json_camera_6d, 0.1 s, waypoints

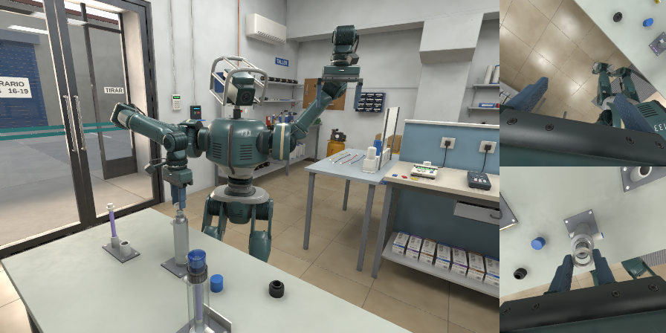R -239 123 870, -2 96 26, -71 -20 67, 33. L 292 -207 863, -2 96 26, -99 -6 15, 110. Base. Camera 593, 2 -96 -26
{"right": {"position": [-0.239, 0.123, 0.870], "rotation": [-0.700, 0.171, -0.693, -0.714, -0.200, 0.671], "gripper": 0.033}, "left": {"position": [0.292, -0.207, 0.863], "rotation": [-0.166, 0.256, -0.952, -0.986, -0.063, 0.154], "gripper": 0.110}, "base": [0.000, 0.000, 0.000]}

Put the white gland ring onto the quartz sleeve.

{"right": {"position": [-0.238, 0.125, 0.871], "rotation": [-0.699, 0.168, -0.696, -0.715, -0.199, 0.670], "gripper": 0.029}, "left": {"position": [0.291, -0.207, 0.863], "rotation": [-0.166, 0.256, -0.952, -0.986, -0.063, 0.155], "gripper": 0.110}, "base": [0.000, 0.000, 0.000]}
